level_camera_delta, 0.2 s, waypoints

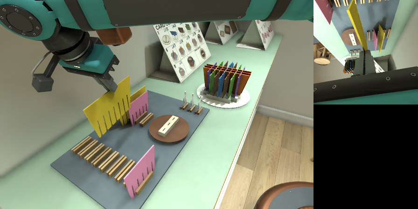R -122 215 392, 23 87 44, -90 1 44, 2. Camera 462, -3 57 82, 100 5 0

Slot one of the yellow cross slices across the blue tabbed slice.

R589496575500458501499
